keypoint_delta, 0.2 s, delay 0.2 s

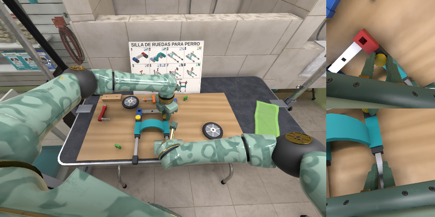R 18 569 270, -3 82 57, 100 0 4, 11. L 14 549 407, 0 100 0, 60 0 -80, 24. Base. Head 22 50. Camera 599, 0 77 64, 100 0 0

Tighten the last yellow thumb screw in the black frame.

R500501501512499501490499499 L499500499479499516523499484 B500500500 E499500
